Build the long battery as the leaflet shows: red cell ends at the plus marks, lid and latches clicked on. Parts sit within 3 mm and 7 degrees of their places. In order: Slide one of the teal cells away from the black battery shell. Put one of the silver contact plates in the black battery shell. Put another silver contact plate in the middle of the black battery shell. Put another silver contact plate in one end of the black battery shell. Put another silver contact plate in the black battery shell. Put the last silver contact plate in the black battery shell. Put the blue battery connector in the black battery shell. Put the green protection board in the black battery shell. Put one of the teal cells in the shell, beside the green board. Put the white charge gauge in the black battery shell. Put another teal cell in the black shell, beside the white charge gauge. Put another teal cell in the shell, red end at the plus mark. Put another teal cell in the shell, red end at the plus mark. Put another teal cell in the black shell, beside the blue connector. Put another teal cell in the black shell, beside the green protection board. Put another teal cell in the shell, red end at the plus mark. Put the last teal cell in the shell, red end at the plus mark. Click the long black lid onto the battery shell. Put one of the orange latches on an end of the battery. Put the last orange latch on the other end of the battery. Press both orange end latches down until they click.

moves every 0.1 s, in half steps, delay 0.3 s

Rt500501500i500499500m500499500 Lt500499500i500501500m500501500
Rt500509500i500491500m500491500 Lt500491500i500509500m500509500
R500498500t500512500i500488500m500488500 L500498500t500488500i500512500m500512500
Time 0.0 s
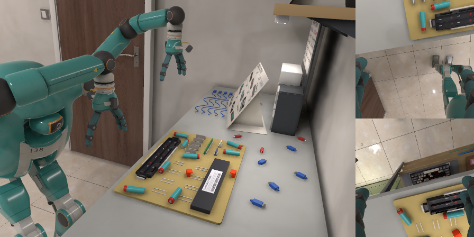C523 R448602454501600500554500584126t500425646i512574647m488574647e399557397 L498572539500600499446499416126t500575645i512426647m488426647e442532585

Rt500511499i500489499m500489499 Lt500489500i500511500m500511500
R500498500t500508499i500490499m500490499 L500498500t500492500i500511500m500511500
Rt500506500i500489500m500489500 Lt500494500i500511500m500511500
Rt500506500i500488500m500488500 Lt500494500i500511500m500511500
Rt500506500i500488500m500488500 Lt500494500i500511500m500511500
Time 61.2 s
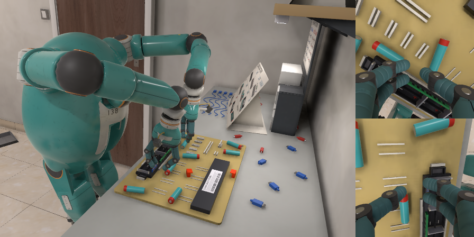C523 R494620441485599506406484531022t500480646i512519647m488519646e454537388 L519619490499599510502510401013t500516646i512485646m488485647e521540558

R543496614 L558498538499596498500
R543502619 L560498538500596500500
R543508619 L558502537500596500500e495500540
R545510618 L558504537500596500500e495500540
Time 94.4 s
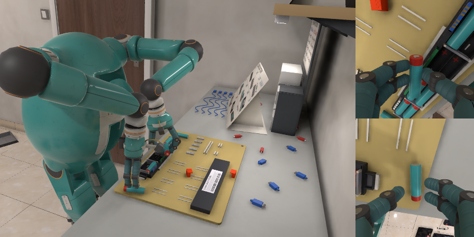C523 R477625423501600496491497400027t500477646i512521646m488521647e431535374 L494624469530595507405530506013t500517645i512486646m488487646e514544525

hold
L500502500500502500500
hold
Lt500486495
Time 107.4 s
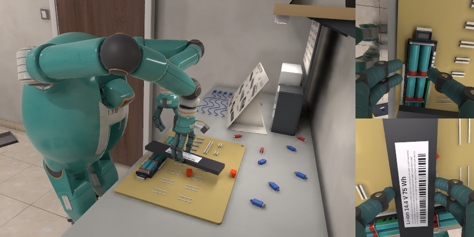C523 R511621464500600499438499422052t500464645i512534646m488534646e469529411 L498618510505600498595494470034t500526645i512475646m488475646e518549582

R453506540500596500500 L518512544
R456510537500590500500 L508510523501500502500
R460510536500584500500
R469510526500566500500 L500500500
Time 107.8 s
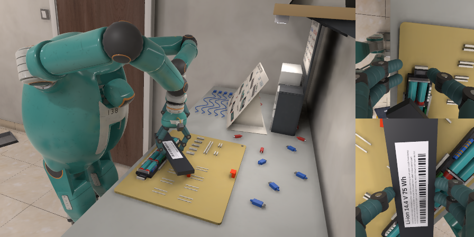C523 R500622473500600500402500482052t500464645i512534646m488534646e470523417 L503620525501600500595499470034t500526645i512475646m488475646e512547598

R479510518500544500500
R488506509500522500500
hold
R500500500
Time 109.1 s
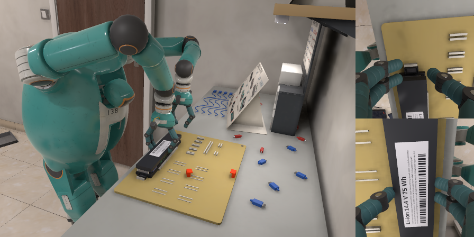C523 R492626479500600501406499534052t500464645i512534646m488534646e472521423 L512619514500600503582502443034t500526645i512475646m488475646e518548583

R500508500 L574504399506576494500
R500506500 L574506399505576492500
L572508400505578490500
L574510399502578489500
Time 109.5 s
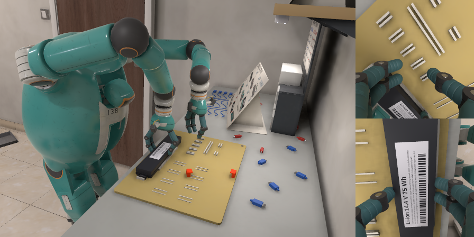C523 R492628479500600502406499533052t500464645i512534646m488534646e473522423 L528618492504600509538506408034t500526645i512475646m488475646e522549558

L575512401502578489500
L571514407500574489500
L564518413500566489500
L550518433499552492500
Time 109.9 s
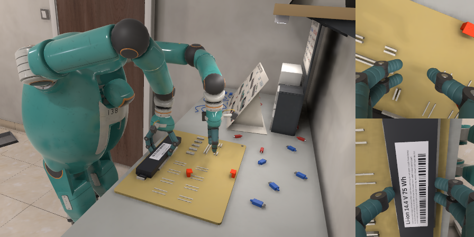C523 R492629479500600502406499533052t500464645i512534646m488534646e473523424 L544620470514599507482510402034t500526645i512475646m488475646e518552536

L535516456497536492500
L522510477498518494500
hold
hold
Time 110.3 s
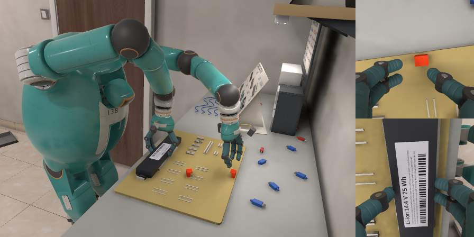C523 R492629479500600502406499533052t500464645i512534646m488534646e473523424 L555623453520598500442512419034t500526645i512475646m488475646e511556520

hold
R500500500t500514497i500489498m500489498 L500512500
Rt500505499i500496499m500496499 L500524500498500501500
Rt500499500i500501500m500501500 L500530500
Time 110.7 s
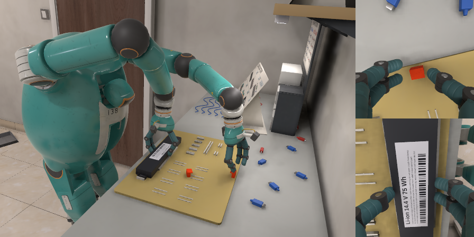C523 R492629479500600502406499533052t500464645i512534646m488534646e473523424 L557624452522598499439513422034t500526645i512475646m488475646e510556518

R500498500t500498500i500502500m500502500 L500528500t500497500i500504500m500503500
R500490500t500497500i500503500m500503500 L499522498t500489500i500511500m500511500
R500480500t500496500i500504500m500504500 L500512500t500497500i500503500m500502500
R502474499t500496500i500505500m500505500 Lt500499500i500502500m500501500
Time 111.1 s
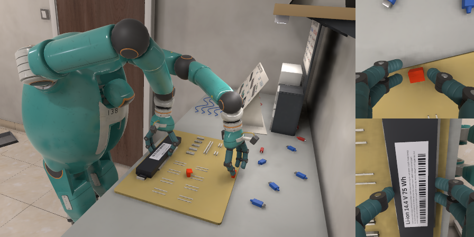C523 R492629479500600502406499533055t500463645i512535646m488535646e473522423 L557629452521598498438512422034t500526645i512475646m488475646e510560518

R506476498499500498500 L500502500t500496500i500504500m500505500
R521486493495502493500 Lt500496500m500504500
R534496488494502489500t500501500i500500501m500499500e498486513 Lt500496500m500504500
R538502486496500489500t500505500i500496500m500496500 Lt500497499i500502499m500503499
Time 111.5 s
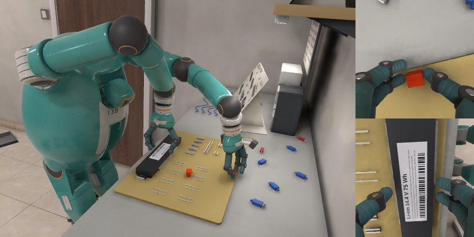C523 R493624479500600502406500533064t500459645i512540646m488539646e471520422 L557631451522598498438512422024t500521645i512481647m488480646e509561518

R533504490496500489500t500503500i500497500m500498500 Lt500491496i500506497m500508497
R519512493t500506500i500495500m500495500 L500502500t500485494i500510496m500512495
R506514498t500500501i500499500m500499500 Lt500486494m500513495
R500516500t500499500i500501500m500501500 Lt500487495i500506498m500515495
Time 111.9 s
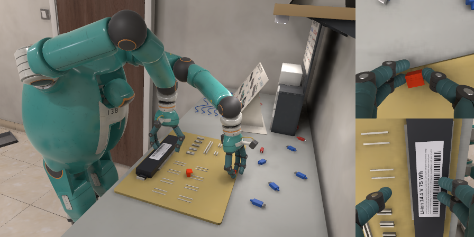C523 R500623477507600499406508534061t500461645i512539647m488538646e471518425 L557631451522598498439512422017t500518645i512486646m488482647e509561517

R500518500 Lm500517494
R500520500 Lm500518494
R500522500 Li500501500
Ri500503502m500503502
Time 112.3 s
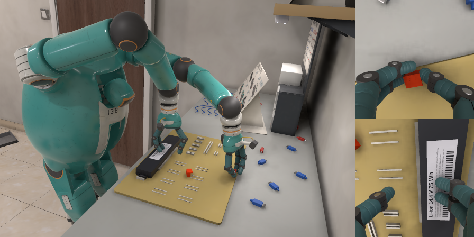C523 R501625476509600498406509534058t500462646i512537646m488536646e472519425 L557631451522598498438512422009t500514644i512495643m488480647e509561517

Rm500504502
R502510499i500504502
R500500500i500505502m500505502 Lt500490496
R500488500i500505502m500505502
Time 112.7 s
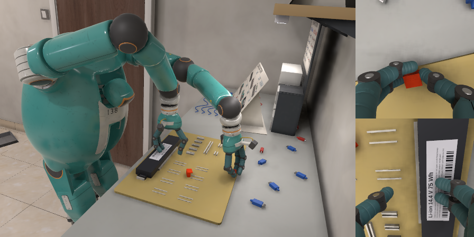C523 R501626476508600498406508534058t500461645i512536645m488536645e472520424 L557632451522598498438512422009t500514644i512496642m488480647e509561517

R500478500i500504502 Lt500491497i500499500m500517494
R500480500i500500501m500501500
R500492500499500498500i500498499m500498499
Ri500497499
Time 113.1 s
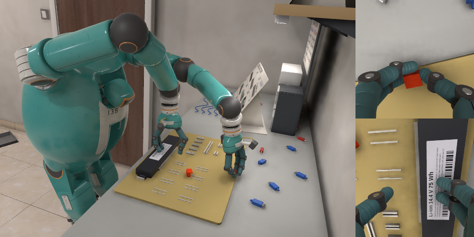C523 R501624476508600498406509534062t500461645i512540647m488540647e471518424 L557632451521598498439512422009t500514644i512496642m488481647e509561517

hold
R501500497500502500500t500504500i500496500m500496500
R512490479501516502500t500512500i500488500m500488500
R525482457502536506500t500512500i500488500m500488500 Lt500491497i500499501m500516495
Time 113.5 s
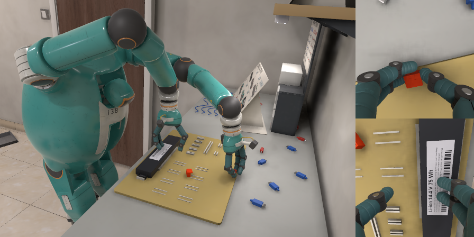C523 R501622476510600497406510534060t500461645i512539647m488539647e471517424 L557631451522598498439512422010t500515645i512495642m488481647e509561517

R540486435505554509500t500502500i500498499m500498500
R549494418508566510500t500507499i500494499m500494499
R551504416510570509500t500502500i500498500m500498500 Lt500492497m500514495
R545512424509564507500t500508499i500492499m500493499 Li500499500m500512495
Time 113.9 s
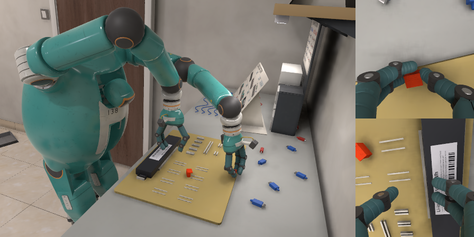C523 R505619470507600497414507551040t500471645i512529647m488529647e469517418 L557631451522598498438512422010t500515645i512495643m488481647e509561517

R533518444506548506500t500500501i500498500m500498500 Lt500493498i500498501m500512496
R523520462505530502500t500504499i500497499m500497499 Lt500494498
R512514481502516499500t500498501i500501501m500501501 Lm500513496
Rt500498500
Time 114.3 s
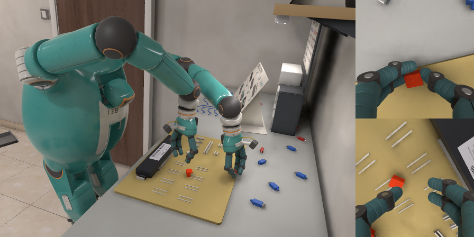C523 R515620453500600503447497585032t500476645i512524646m488525646e466523409 L557631451522598498438512422011t500515645i512494643m488481647e509561517

hold
Li500499500m500512496
Lt500494498m500511496
hold
